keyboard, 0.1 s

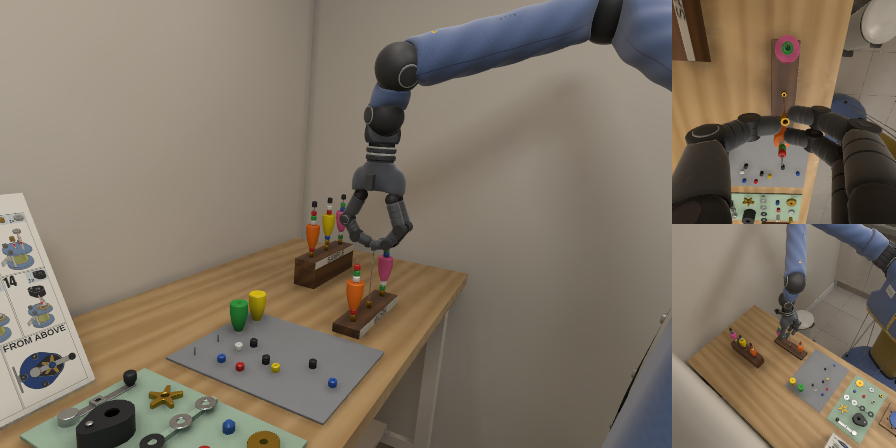R 94 240 866, 1 100 -1, 88 -1 -48, 4, tips 0 -15 159, 15 13 161, -15 11 160. Base. Camera 393, 2 22 97, 100 -7 0

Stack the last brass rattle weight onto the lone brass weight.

> f8 x2
